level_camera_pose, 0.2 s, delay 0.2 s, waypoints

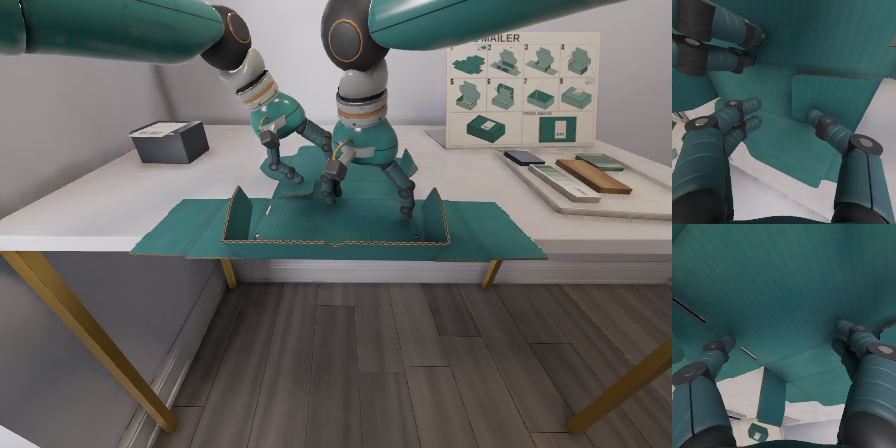R 52 215 378, 13 96 24, -87 -1 49, 110, tips 0 -64 146, 12 63 146, -12 63 147. L -44 200 473, 45 87 20, -89 43 12, 49, tips 0 34 145, 12 -33 147, -12 -33 147. Base. Head 0 34. Camera 241, 0 56 83, 100 0 0
R513554344513596524413499549110t500500500i500500500m500500500 L489550368545587520411543512049t500500500i500500500m500500500 B500500500 E500500

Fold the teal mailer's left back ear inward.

R513559345513596524413499550111 L489552368546587520411544513057t500508501
